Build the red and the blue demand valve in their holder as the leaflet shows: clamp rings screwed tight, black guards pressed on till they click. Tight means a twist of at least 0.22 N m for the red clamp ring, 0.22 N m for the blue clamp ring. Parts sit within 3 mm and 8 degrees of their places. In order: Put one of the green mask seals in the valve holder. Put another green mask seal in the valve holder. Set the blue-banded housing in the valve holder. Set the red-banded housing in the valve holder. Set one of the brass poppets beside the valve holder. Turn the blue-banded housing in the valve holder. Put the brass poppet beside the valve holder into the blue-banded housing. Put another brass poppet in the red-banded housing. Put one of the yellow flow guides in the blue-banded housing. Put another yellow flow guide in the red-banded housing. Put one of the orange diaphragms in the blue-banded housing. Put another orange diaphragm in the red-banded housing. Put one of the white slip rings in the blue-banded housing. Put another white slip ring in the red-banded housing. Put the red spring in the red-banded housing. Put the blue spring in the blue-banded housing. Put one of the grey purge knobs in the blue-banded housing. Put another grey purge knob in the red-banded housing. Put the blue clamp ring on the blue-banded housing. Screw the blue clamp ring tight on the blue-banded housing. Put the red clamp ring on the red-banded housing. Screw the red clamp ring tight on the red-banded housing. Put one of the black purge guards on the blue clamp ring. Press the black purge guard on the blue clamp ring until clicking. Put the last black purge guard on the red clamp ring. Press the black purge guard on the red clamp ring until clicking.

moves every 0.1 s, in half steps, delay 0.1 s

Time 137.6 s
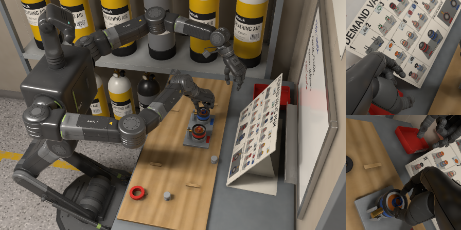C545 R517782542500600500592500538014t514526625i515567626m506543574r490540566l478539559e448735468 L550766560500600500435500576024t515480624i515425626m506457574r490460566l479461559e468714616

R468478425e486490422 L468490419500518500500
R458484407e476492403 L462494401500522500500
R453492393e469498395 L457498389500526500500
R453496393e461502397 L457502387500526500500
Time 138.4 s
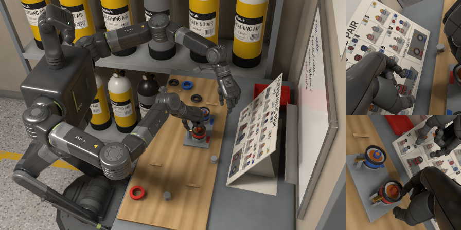C545 R503778508501600500592499538014t515526625i515567626m506543574r490540566l478539559e436733432 L537766523500600500460499592024t515480624i515425626m506457574r490460566l479461559e473714598

R453504393 L459530393498524500500e508524420
R453506393 L461540397500526500500e502530414
R453506393 L462552403500526498500e500538410
R453508393 L466560411500526498500
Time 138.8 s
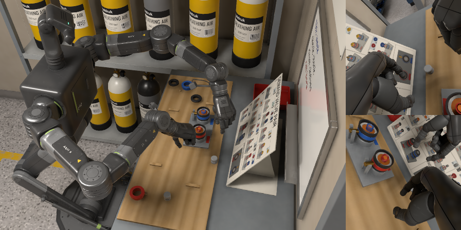C545 R494779487501600500592499538014t515526625i515567626m506543574r490540566l478539559e422734415 L530773501499600500477500597024t515480624i515425626m506457574r490460566l479461559e475719582

R455512397 L474566433498522500500
R455514397 L481566458498518500500
R455518397 L490556480500514500500
R456524401 L494536494500510498500
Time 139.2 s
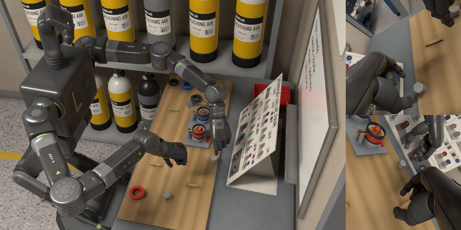C545 R485781465501600500592499538014t515526625i515567626m506543574r490540566l478539559e403734402 L524786486499600500493500600024t515480624i515425626m506457574r490460566l479461559e473729567

R462530415 L498516500
R468534431 L498504504
R479530459
R489526478
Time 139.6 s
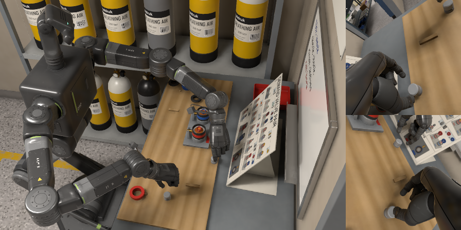C545 R477787447501600500592499538014t515526625i515567626m506543574r490540566l478539559e388735397 L524791485500600500498500600024t515480624i515425626m506457574r490460566l479461559e472733564

R496514494 L500498504
hold
hold
hold
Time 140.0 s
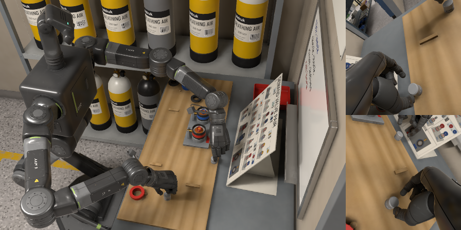C545 R476791444500600500592500538014t515526625i515567626m506543574r490540566l478539559e385736396 L524791485500600500497500600024t515480624i515425626m506457574r490460566l479461559e472733564

hold
R500498504
R500498506 L500496504
R500498506 L500496506
hold
L498498504
